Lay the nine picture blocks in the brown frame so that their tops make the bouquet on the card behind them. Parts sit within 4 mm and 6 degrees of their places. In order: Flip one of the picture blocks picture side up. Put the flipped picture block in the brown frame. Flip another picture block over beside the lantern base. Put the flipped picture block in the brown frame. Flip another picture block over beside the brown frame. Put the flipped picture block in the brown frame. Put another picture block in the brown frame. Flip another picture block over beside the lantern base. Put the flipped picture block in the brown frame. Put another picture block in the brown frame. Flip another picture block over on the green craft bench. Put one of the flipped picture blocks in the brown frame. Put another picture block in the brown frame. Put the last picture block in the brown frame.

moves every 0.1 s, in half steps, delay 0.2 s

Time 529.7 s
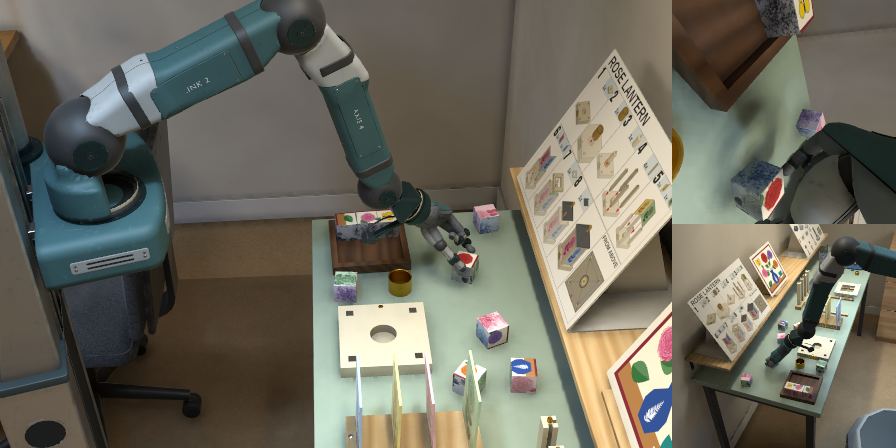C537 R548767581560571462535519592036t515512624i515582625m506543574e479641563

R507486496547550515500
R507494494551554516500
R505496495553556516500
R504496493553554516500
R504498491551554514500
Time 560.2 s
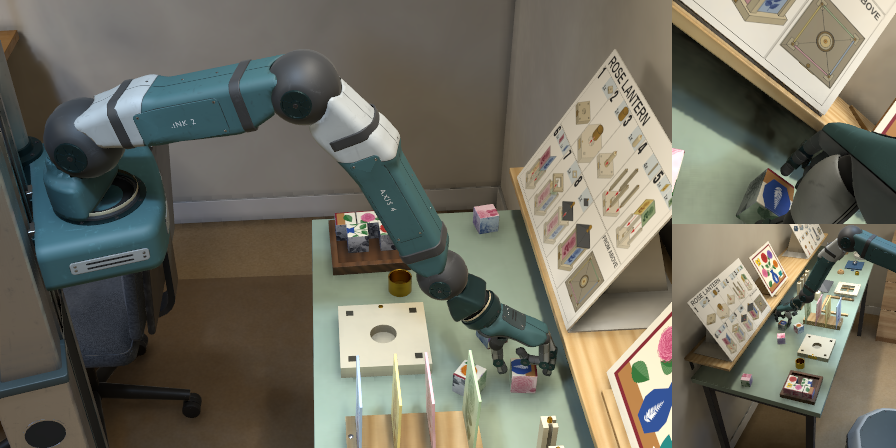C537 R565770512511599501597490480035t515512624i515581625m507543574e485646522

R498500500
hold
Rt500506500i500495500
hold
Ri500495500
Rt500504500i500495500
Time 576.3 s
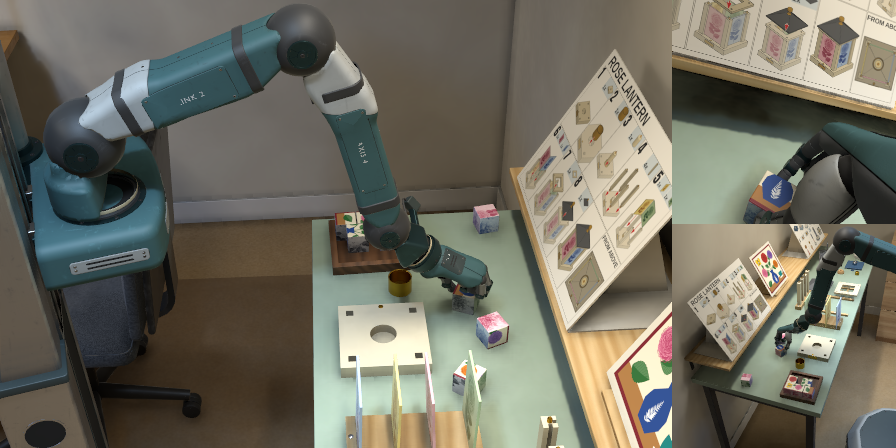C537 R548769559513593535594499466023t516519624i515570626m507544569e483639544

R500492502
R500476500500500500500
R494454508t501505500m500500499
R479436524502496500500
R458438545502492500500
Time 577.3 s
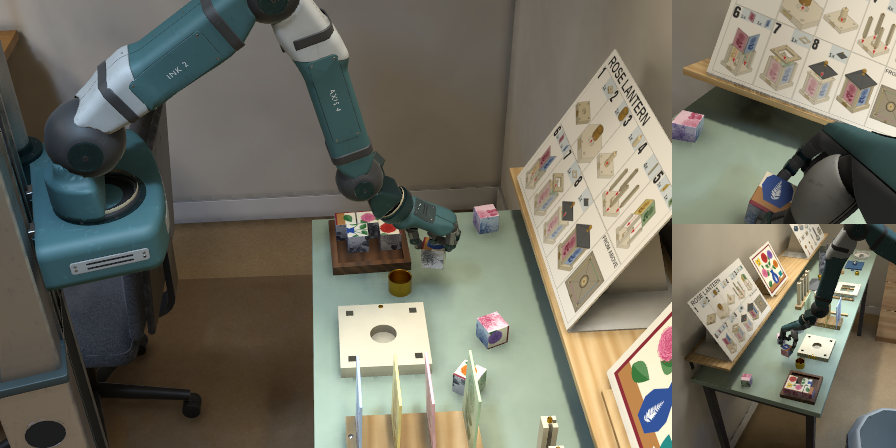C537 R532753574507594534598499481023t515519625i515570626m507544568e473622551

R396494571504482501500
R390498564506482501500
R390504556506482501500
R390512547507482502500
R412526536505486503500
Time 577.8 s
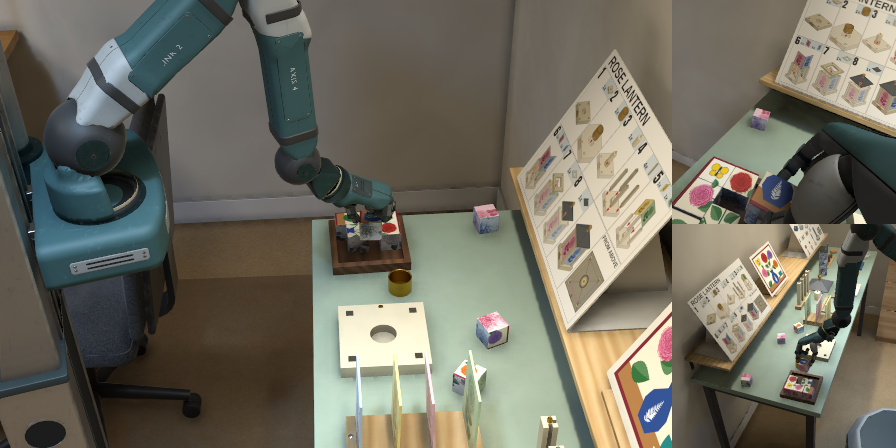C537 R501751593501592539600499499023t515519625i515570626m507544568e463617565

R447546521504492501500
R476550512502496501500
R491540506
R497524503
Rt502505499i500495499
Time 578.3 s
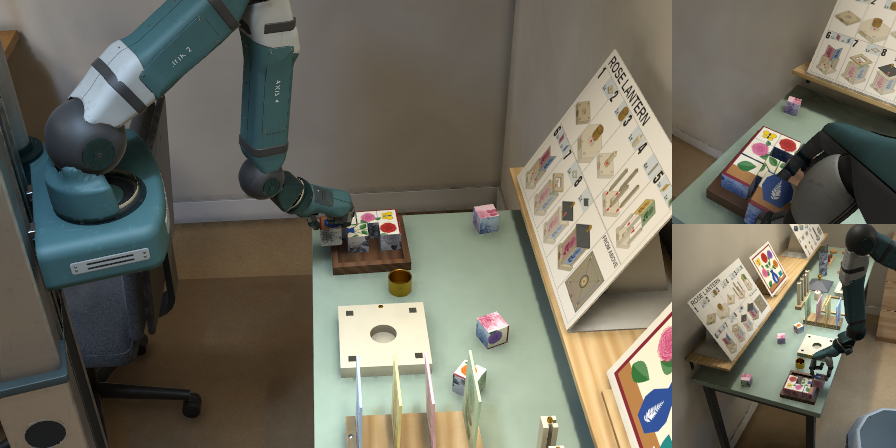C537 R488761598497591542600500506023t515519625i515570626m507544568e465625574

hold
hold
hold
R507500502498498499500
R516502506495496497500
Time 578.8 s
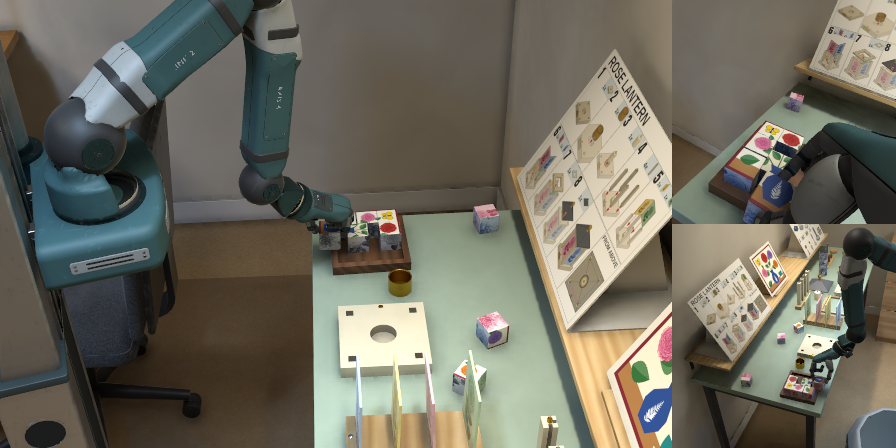C537 R487763598497591542600500506023t517519624i515570626m507544568e467628575

R520502507495494497500
R518502506495494497500
R518500506
R517500504498500500500t499505499
R517500504
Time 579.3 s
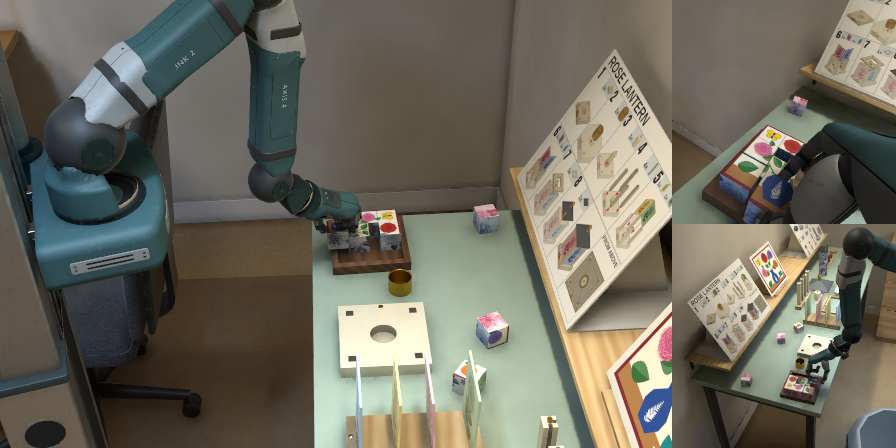C537 R492763600498592538599498510023t517519624i515570626m507544568e467628575

R515500504
R512500505
R508500506
R505504503
R500508500
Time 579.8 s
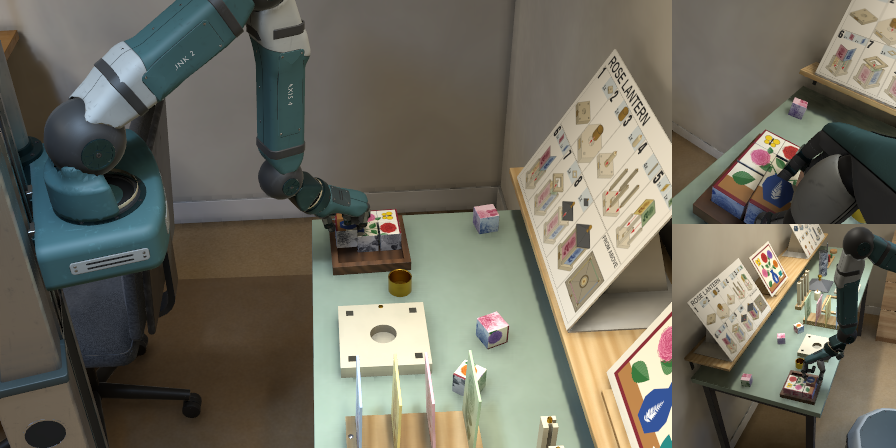C537 R495763601497593538600499510023t516519624i515570625m507544568e467628574

hold
hold
Rt500503500i500498500
Rt500499500i500499500
Rt500498500i500502500
Rt500496500i500505500
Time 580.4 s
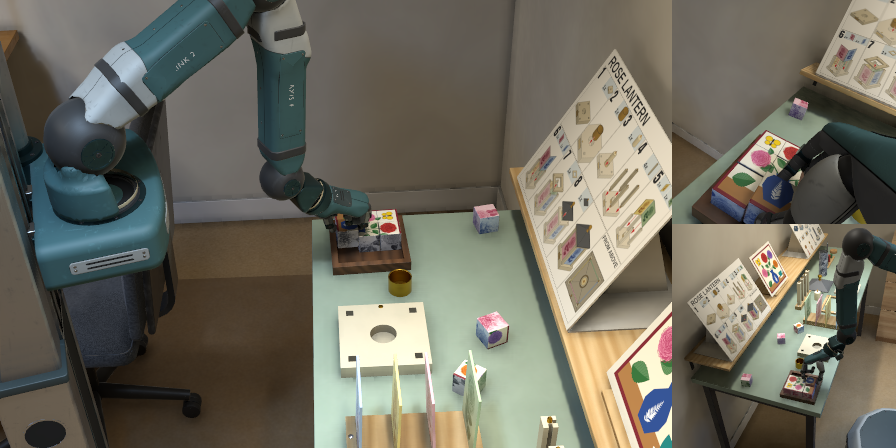C537 R496764601498593538600498510024t516518624i515570625m507544568e467629575

Rt500492500i500513500m500500502
Ri500515500m500499504
Rt500498500i500514500m499499505
Ri500510499
R500494500m500500502
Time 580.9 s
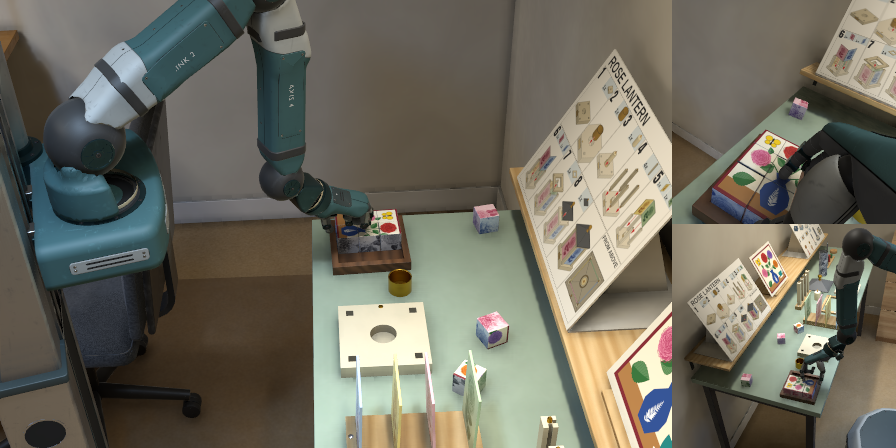C537 R496764601498593538600498510036t515510624i515579625m507544570e467629575

R500476500i500503500
R518460508497496497500i500496501
R555454522490490494500i500494501m500500501
R590460534486486491500
R612472539481482490500i500497500
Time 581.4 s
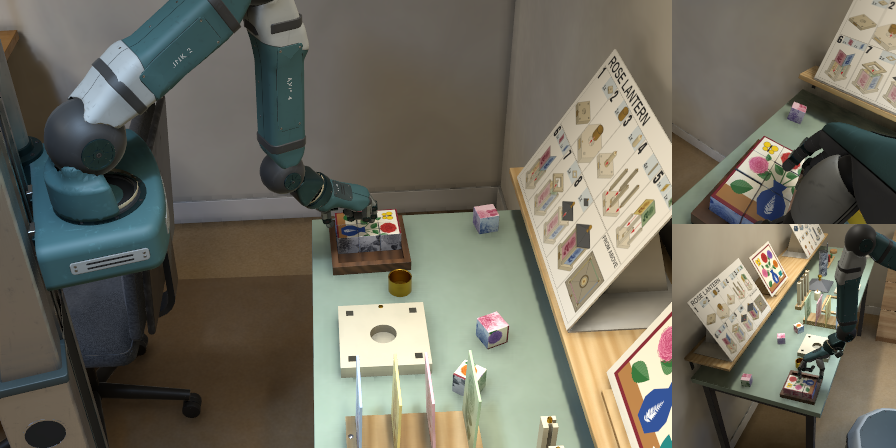C537 R497759602498593537599498511039t515511624i515588625m507543573e465625573

R622484536481482488500
R625490531481482488500
R626496527481482488500
R627502525481482488500
R624508519481482488500
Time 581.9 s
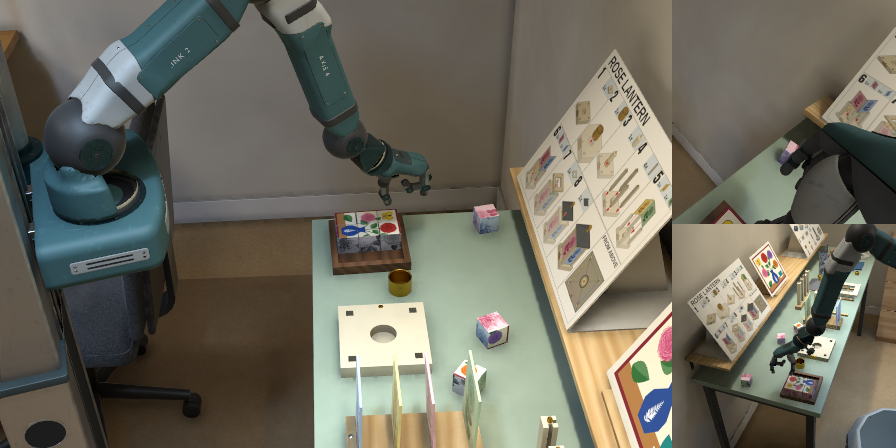C537 R527753611502598521596492527036t515511624i515582625m506543574e467625571

R617514515483484490500
R593520510487488491500
R559524504492492494500
R529518499
R510508498500500498500
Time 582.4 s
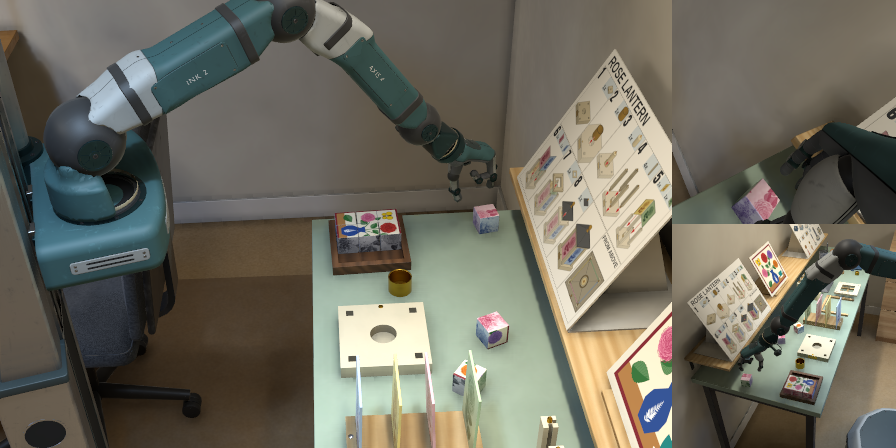C537 R558756616509599505590490543036t515512624i515582625m506543574e476641571

hold
R502500500
hold
R500502500
R500512500
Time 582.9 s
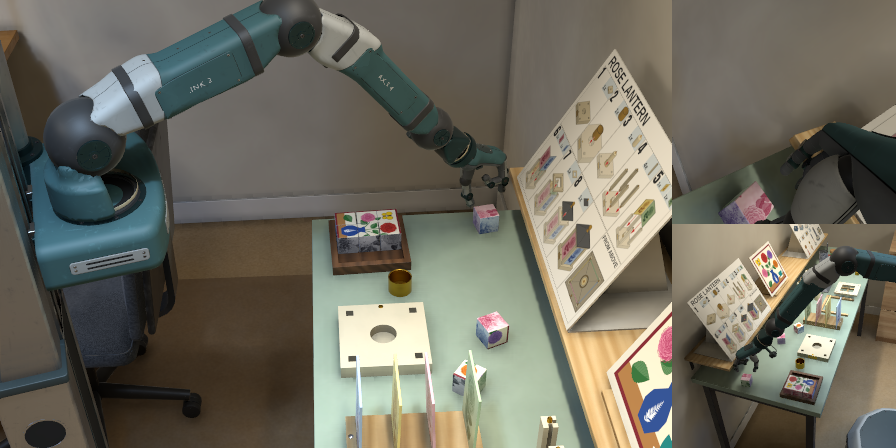C537 R562758616510599504589489545036t515512624i515582625m506543574e477646571

R502532501
R505546503
R505546503
R502538501502502500500
R502526500
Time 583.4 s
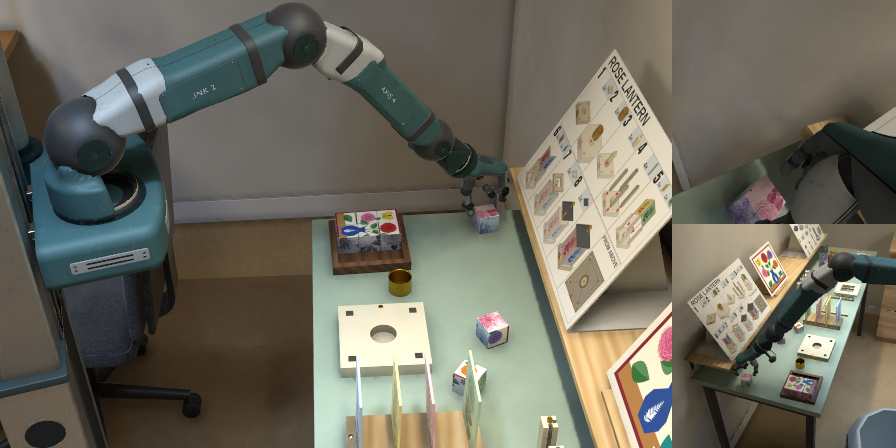C537 R563765616510599504589490545036t515511624i515582625m506543574e479651572

R502516500500500500500
hold
R498502500
hold
hold
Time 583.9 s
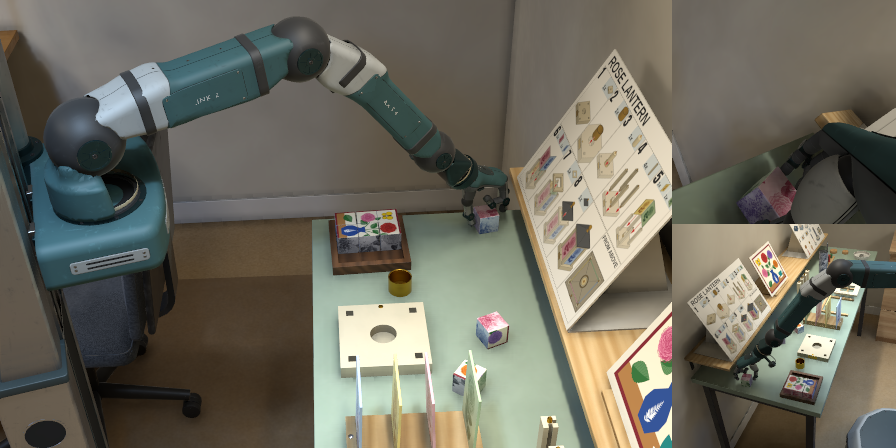C537 R563770617510599504589489544036t515511624i515582625m506543574e480657572

Rt500504500i500495500
hold
Rt500504500i500495500
Rt500504500i500495500
Rt500504500i500495500
Rt500504500i500495500
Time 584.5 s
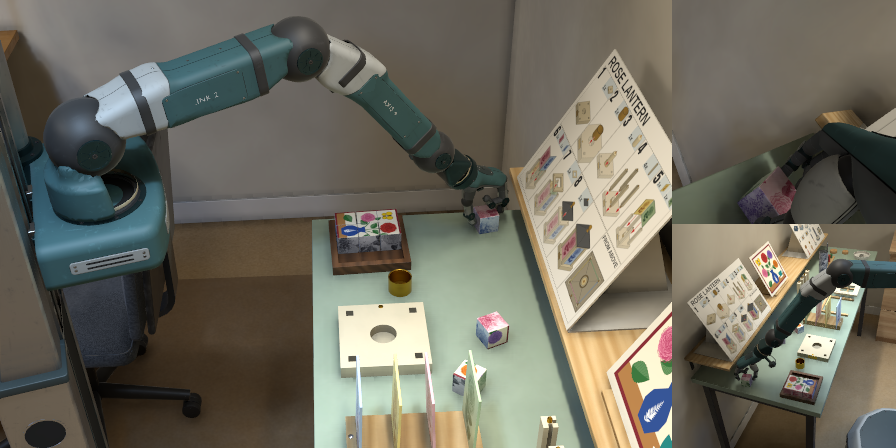C537 R563770617510599504589489544030t515515624i515577625m506543574e480657572

Rt500504500i500495500
Rt500501500i500498500
Rt500503499i500496499m500500498
Rt500505499i500495499m500500497
R500492500m500500497
R498478499m500500497
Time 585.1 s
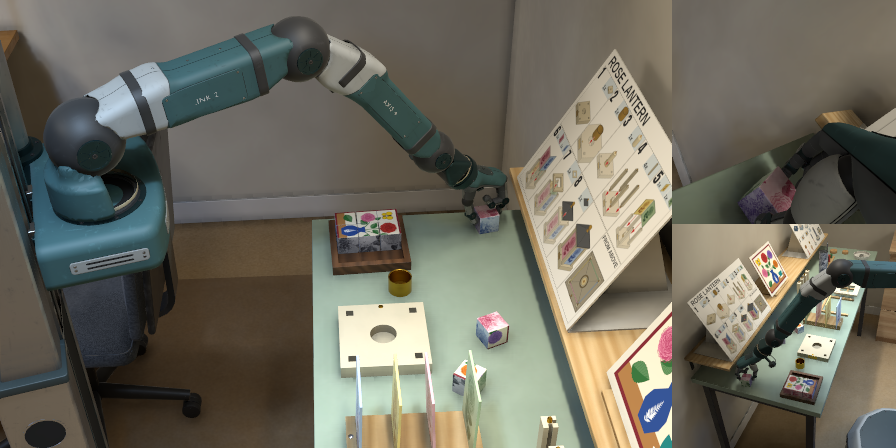C537 R563770617510599504589489544024t515518624i515572625m506543573e480657572

R486478493m500500497
R468492487
R466510488502502501500
R482520492505506503500
R495520495514516505500
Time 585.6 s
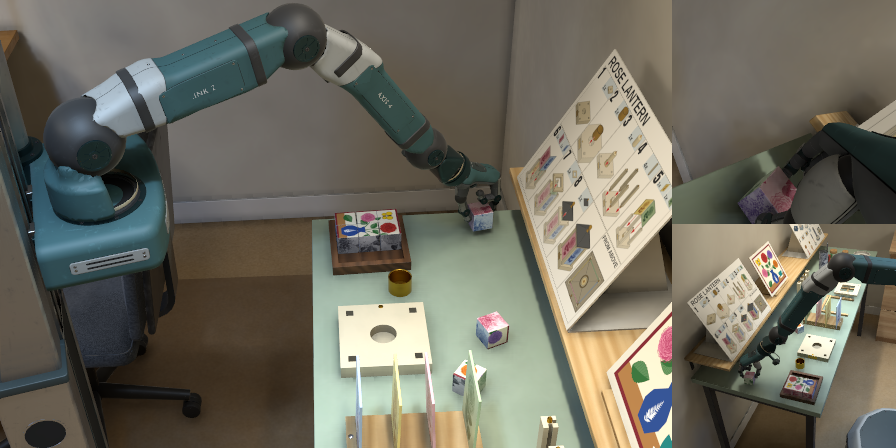C537 R559768615510599505589489544024t515518624i515572625m507543569e479651572

R501510494527532510500
R500504492538544511500
R500504492544546510500
R498504490547544505500
R498504490549542500500
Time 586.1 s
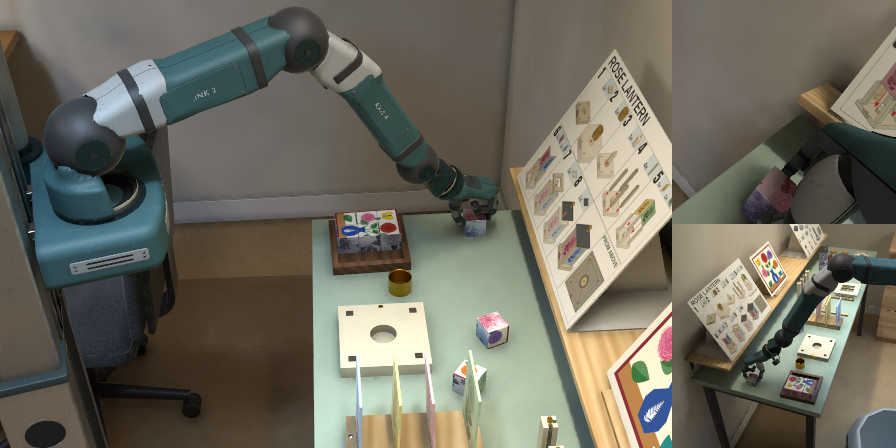C537 R557771614507597525598489516023t515519624i515571625m507543569e480652571

R496504491547536497500
R496506493540526494500
R497506497528516495500
R500502498512508497500
hold
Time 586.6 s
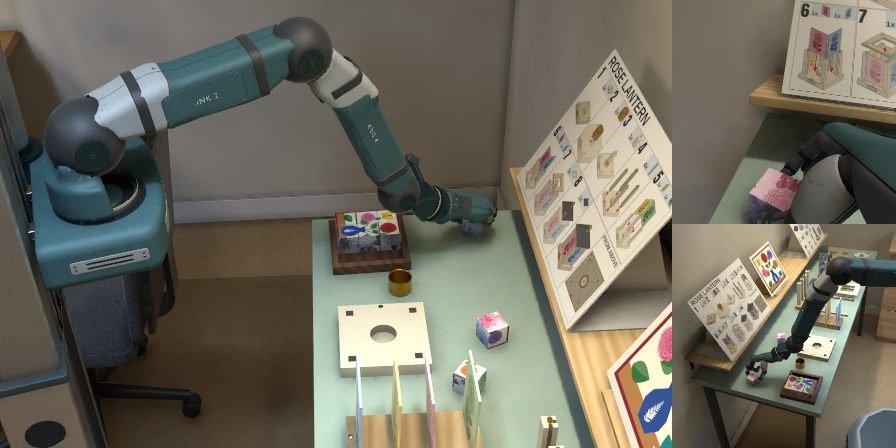C537 R557771613521579558597490479023t515519624i515571625m507543569e481656570

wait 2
R500500500500500500500t500502500i500498500
Rt499500500i500499500
Rt500498500i500502500
Rt500496500i500504500
Rt500491500i500510500m500500501
Rt500494500m500500503
Rt500497500m500500504
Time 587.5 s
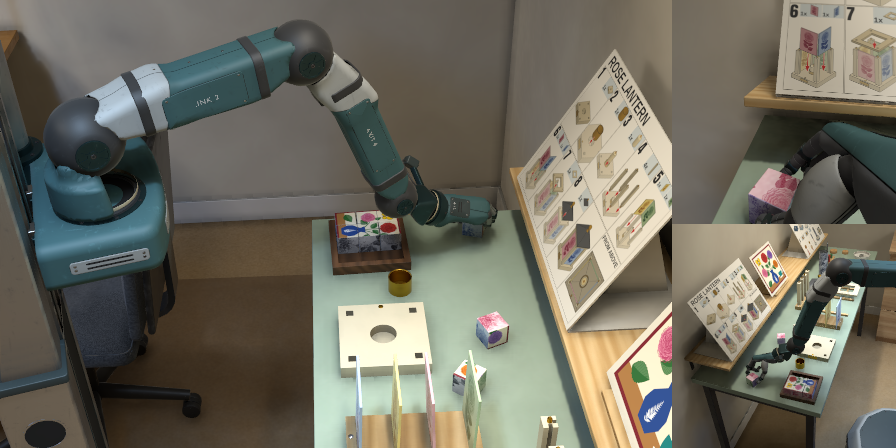C537 R557771613522577560597490477026t515517624i515574626m507543569e481657570

Rm500500504
R500492500
R500478500
R500466502491494498500
R501460504476482494500
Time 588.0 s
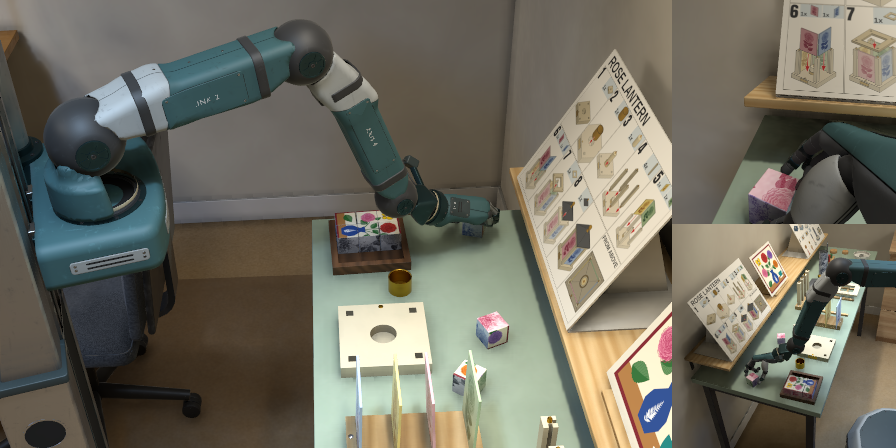C537 R557771613522577560597490477036t515511624i515582626m506543573e481656570

R501468506462472489500
R504482507451462485500
R502492510445456485500
R502494510445454485500
R502494508445454485500
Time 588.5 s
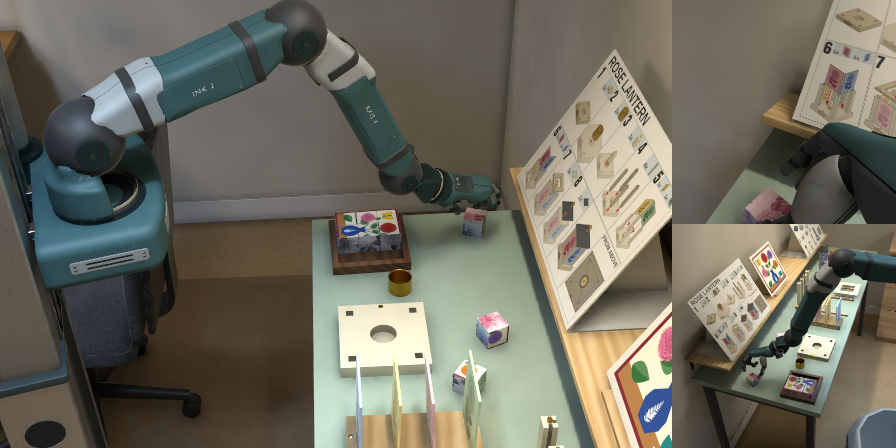C537 R557763613519589541598479501036t515512624i515582626m506543574e479648570

R500496508445452485500
R498500509447450484500
R498502509449450484500
R498502507449450484500
R497502505449448484500
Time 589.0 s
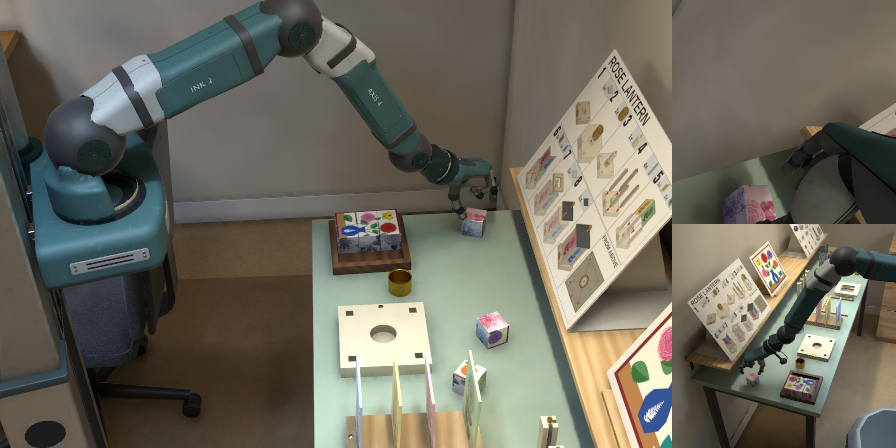C537 R558763614524597501581479554036t515512624i515582626m506543574e477646572

R497504505451448485500
R497508505451448485500
R497518503460456487500
R498536500475474492500
R500542500491488496500
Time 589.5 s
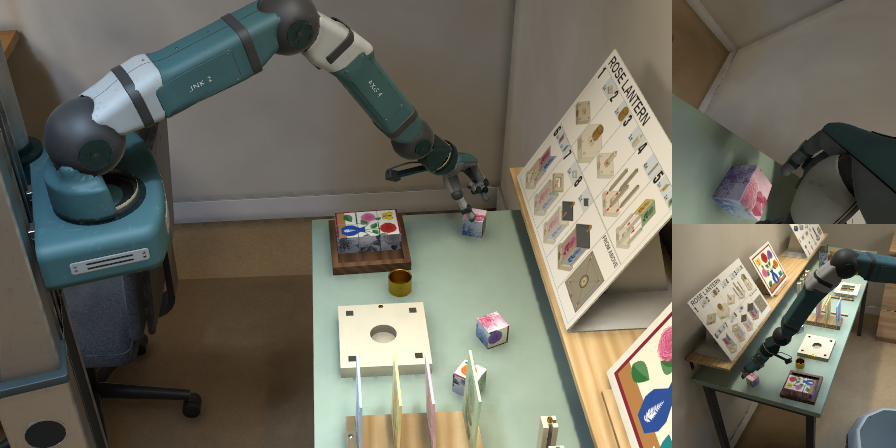C537 R558763614545585474543505590036t515512624i515582626m506543574e476647574

R500534500
R500520500500500500500
hold
hold
hold
